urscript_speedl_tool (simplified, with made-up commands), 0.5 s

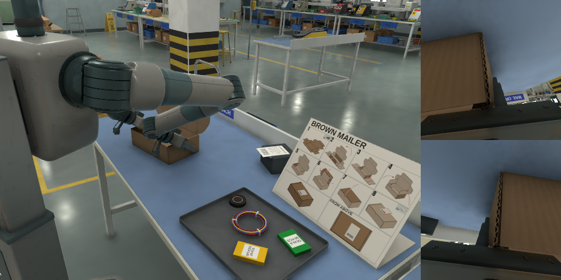R -73 654 1269, 54 62 56, -72 0 69, 9. L -261 654 1448, 52 63 57, -72 -3 69, 13. Base. Camera 684, 1 43 90, 100 -1 0

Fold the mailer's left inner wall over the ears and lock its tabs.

right: speedl(in_tool([0.000, 0.000, 0.000, 0.00, 0.00, 0.00]), a=5)
right: rq_move(240)
left: speedl(in_tool([0.007, -0.001, 0.009, 0.00, -0.07, 0.01]), a=5)
left: rq_move(236)
set_base([0.000, 0.000, 0.000])
